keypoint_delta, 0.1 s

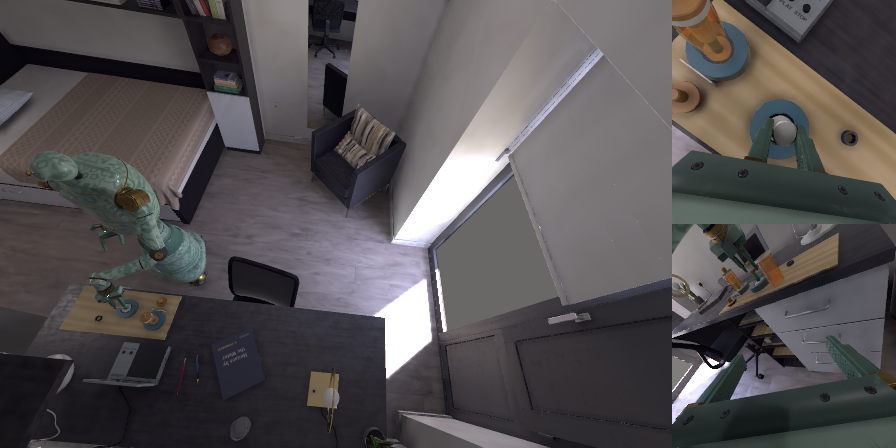R -1291 1661 730, 42 37 -83, -90 31 -32, 110. L -1066 1599 341, 15 90 -42, -94 0 -34, 29. Base. Camera 2445, 9 85 51, 99 -11 0

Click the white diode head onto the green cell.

L500506501510500503491500496 B500500500
